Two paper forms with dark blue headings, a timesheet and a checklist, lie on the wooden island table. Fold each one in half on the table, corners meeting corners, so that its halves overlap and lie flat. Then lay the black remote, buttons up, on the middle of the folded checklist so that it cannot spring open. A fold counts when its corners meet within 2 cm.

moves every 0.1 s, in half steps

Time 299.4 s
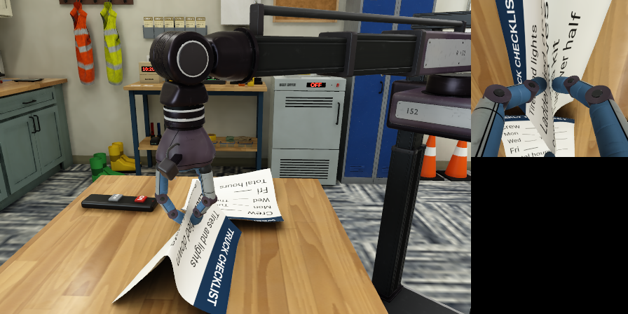C518 R482566378500600504420498560074t500488647i510506647m404556628e502504389

R500448500e499448502
R500466500e499466502
hold
hold
hold
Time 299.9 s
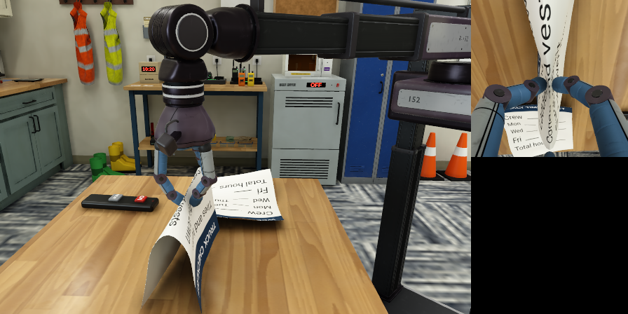C518 R482559378500600504420498560074t500488647i510506647m404556628e502497389

hold
hold
hold
hold
hold
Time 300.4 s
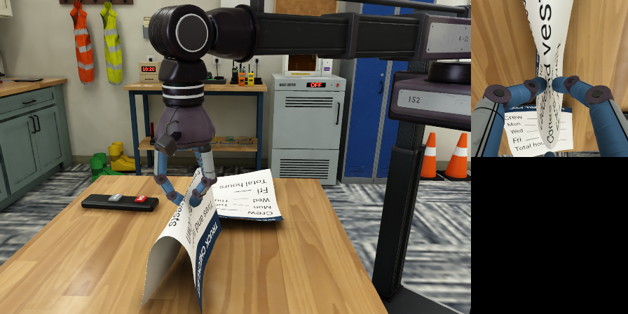C518 R482559378500600504420498560074t500488647i510506647m404556628e502497389

hold
hold
hold
hold
Rt500502500
Rt500504500i496498500
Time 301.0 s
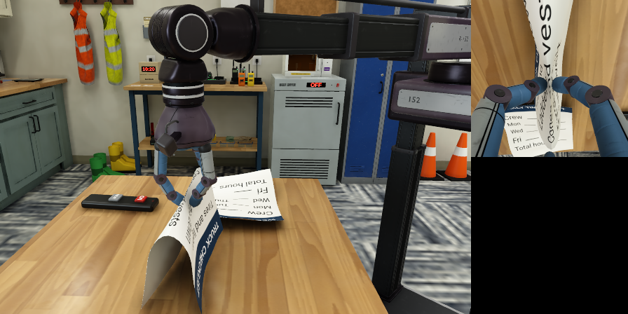C518 R482559378500600504420498560074t500489647i510506647m404556628e502497389

hold
hold
hold
Ri499499499
hold
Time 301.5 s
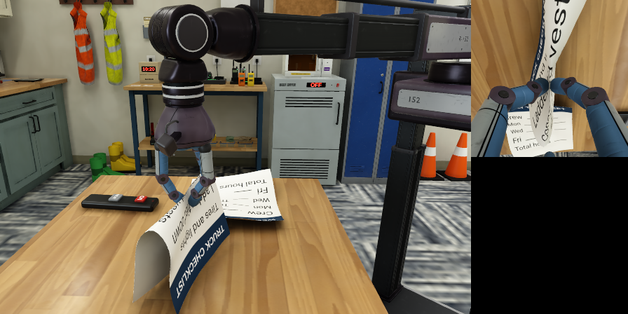C518 R482559378500600504420498560071t500491647i508505648m404556628e502497389

hold
hold
hold
hold
R496498498501500507500
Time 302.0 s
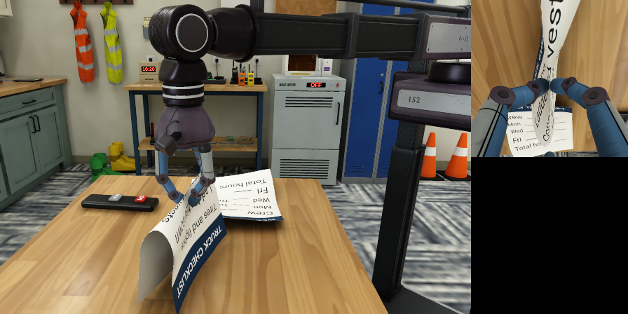C518 R482559378500600504420498560071t500491647i508505647m404556628e502497389

R494498494501500516500
R490496493503500529500
R489492492503500538500
R487484491504500543500
R486478488503500545500
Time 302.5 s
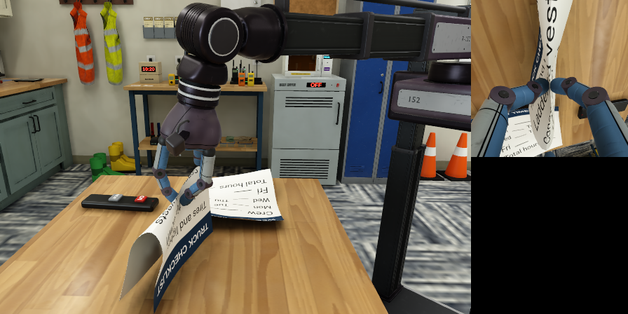C518 R479557376476597506423477560071t500491647i508505647m404556628e512497387

R486472488505500546500
R486466488505500546500
R485460490505500546500
R485454490503500545500
R485450490504500543500
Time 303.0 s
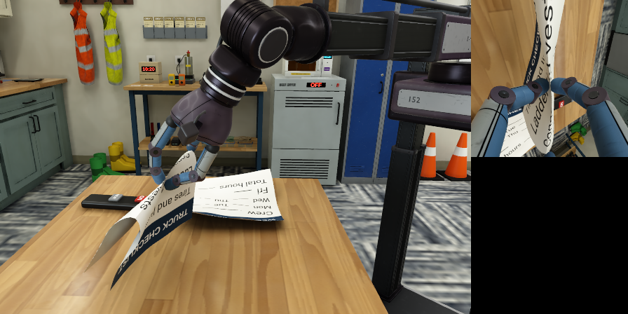C518 R475549374445583510436450558071t500491647i508505647m404556628e526497384

R483444489504500543500
R484440487503500545500
R486436488503500545500
R489444492503498538500
R490454493503498529500
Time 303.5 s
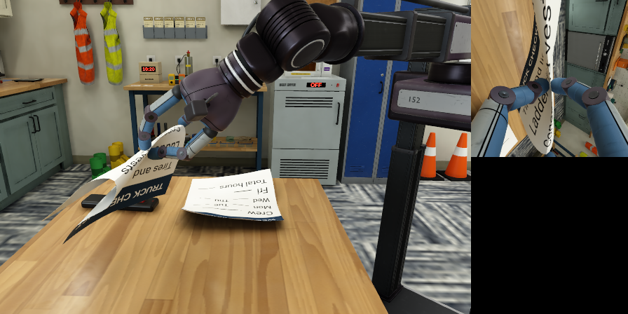C518 R471535371422561512454431556071t500491647i508505647m404556628e536498381

R493472496502500517500
hold
hold
hold
hold
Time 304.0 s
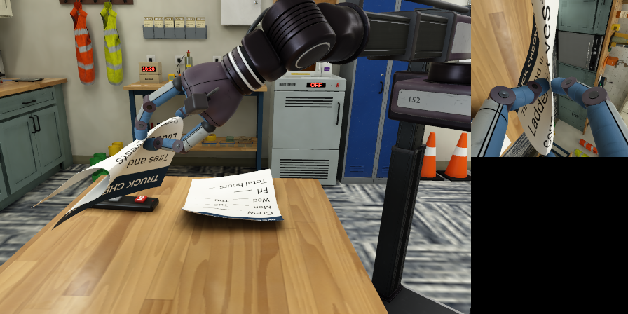C518 R470533371419557513458428555071t500491647i508505647m404556628e538498380

R499504502
R500514500e499514502
R500530500e499530502
R500548500e497544501
R500564500e495552502
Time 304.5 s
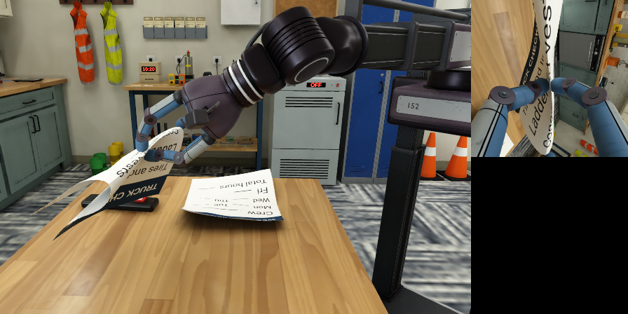C518 R470538371419557513458428555071t500491647i508505647m404556628e538502380

R500568500e495554502
R500566500e497554501
R500564500e497554501
R500560500e499554502
R500560500e499554502
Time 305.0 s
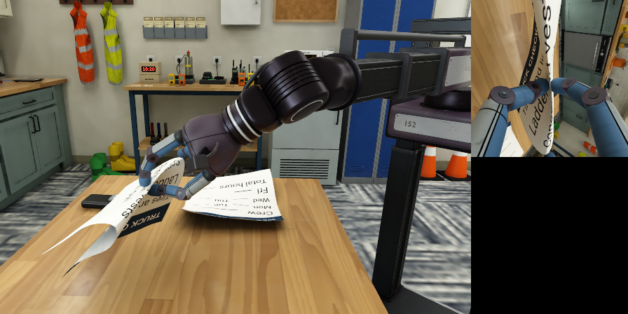C518 R470552371420559513457429556071t500491647i508505647m404556628e537514381

R500554500e502554501
R500542500e504548500
hold
hold
hold
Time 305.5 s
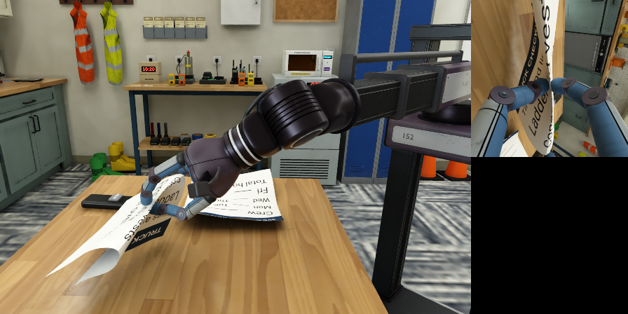C518 R470558371419557513458428555071t500491647i508505647m404556628e538523380

hold
hold
hold
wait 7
R507506499500500496500
R516514499500500491500
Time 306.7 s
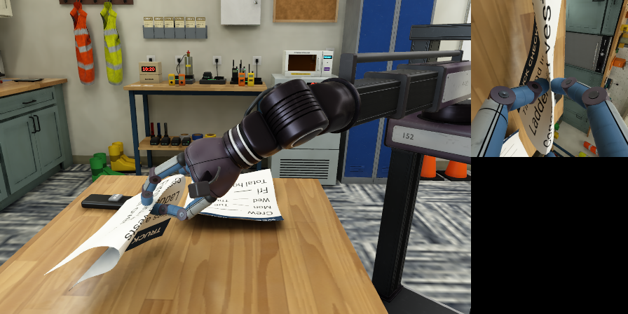C518 R471559371420558513457428555071t500491647i508505647m404556628e538523380

R530524498499500486500
R540530496497500480500
R548532496498500478500
R550532495498500478500
R553532494498500478500
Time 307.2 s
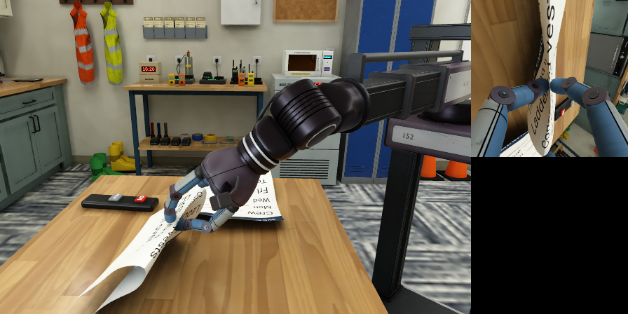C518 R480566370429569512448436556071t500491647i508505647m404556628e541523380

R550532495497500476500
R545534497498500474500
R536536496497500471500
R531538496497500471500
R529536497497500471500
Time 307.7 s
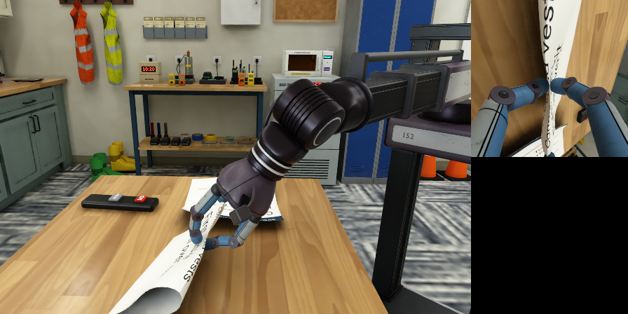C518 R490573369444582510436449558071t500491647i508505647m404556628e542523380

R524530497498500474500
R517520498498500478500
R510512498
hold
hold
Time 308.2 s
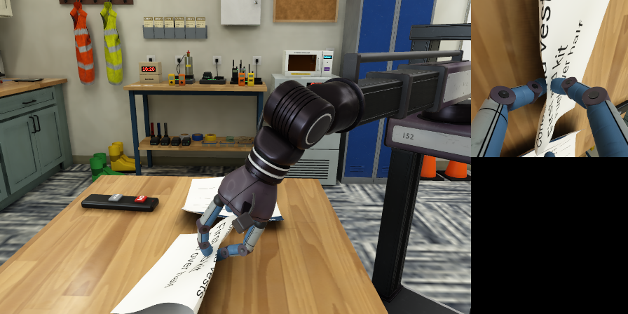C518 R493577368454588509431458558071t500491647i508505647m404556628e539523380

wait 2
Rt500493499
hold
Rt500490500
Rt500487502
Rt500485503
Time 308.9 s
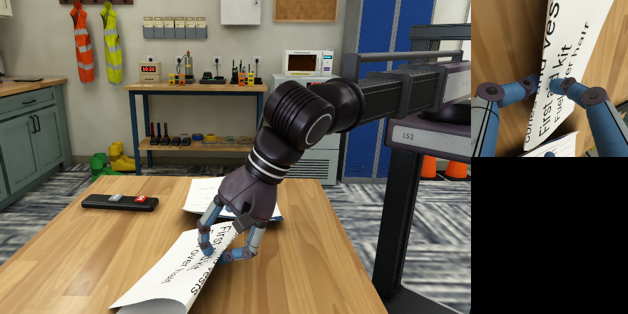C518 R493577368454588509431458558077t500480647i507504647m404556628e539523381

Rt500485502
Rt500486501
Rt500486500
Rt500486499
Rt500486499
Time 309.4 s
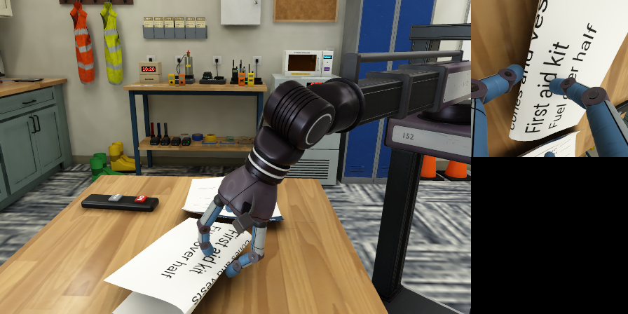C518 R493577368454588509431458558093t500457649i507504647m404556628e539523381

Rt500486498
Rt500488498
hold
hold
hold
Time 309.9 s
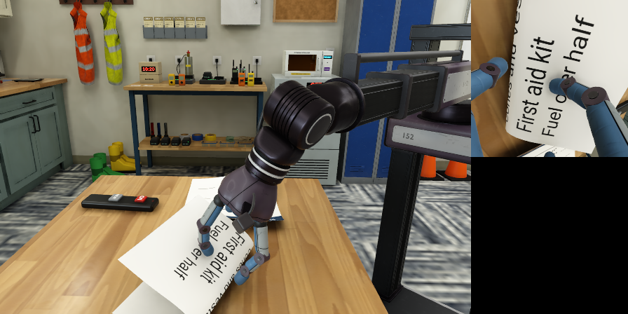C518 R493577368454588509431458558103t500441647i507504647m404556628e539523381

hold
hold
hold
hold
hold
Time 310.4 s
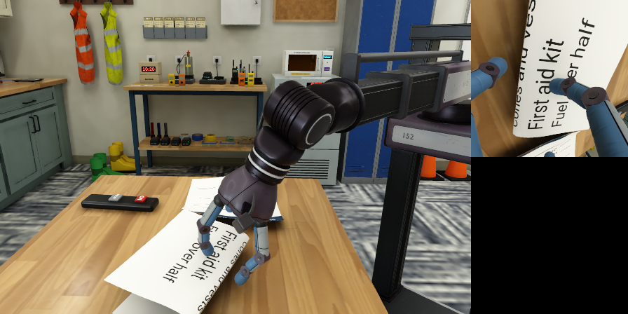C518 R493577368454588509431458558103t500440647i507504647m404556628e539523381

hold
hold
hold
hold
hold
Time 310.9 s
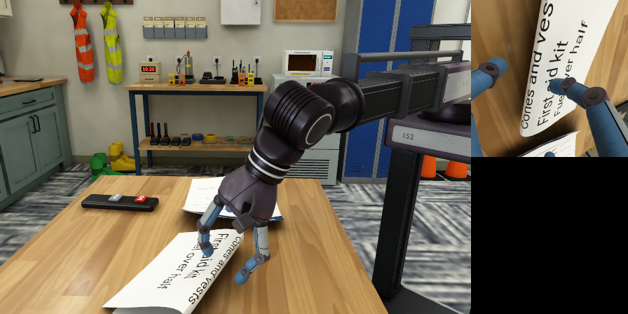C518 R493577368454588509431458558103t500440647i507504647m404556628e539523381

hold
hold
hold
hold
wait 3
R498498499497506501500
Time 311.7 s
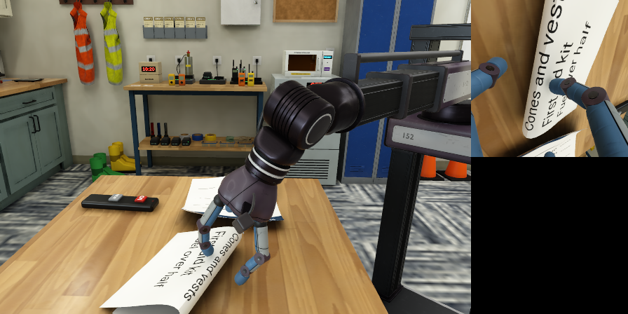C518 R493577368454588509431458559103t500440647i507504647m404556628e539523381

R497498496496514503500
R497496494493524505500
R497494494489532508500
R495494493486536509500
R495492493485538510500
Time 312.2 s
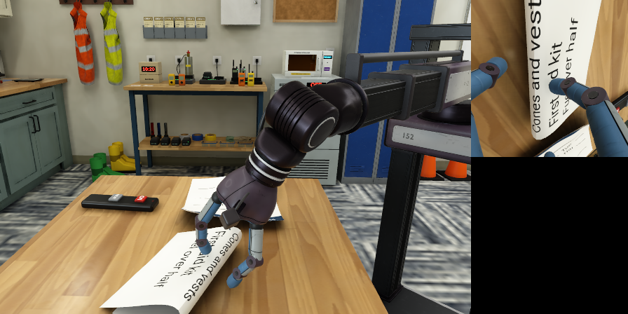C518 R492576367452587513447460574103t500440647i507504647m404556628e539523378

R495492493485538510500
R495492493485538510500
R495492493485536510500
R495492493485536510500
R496492491485536510500
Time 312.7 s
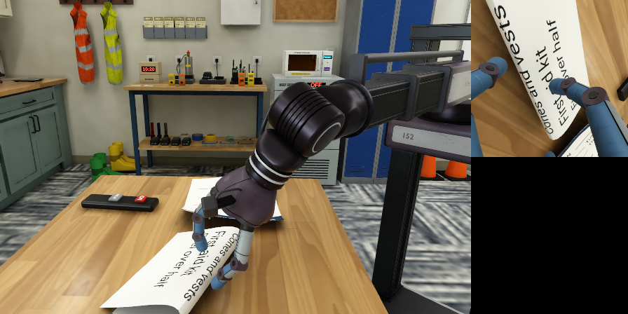C518 R491575366449584517474465590103t500440647i507504647m404556628e540523374

R496492491485536510500
R495494493487530511500
R496494495491522509500
R499496497494512506500
hold
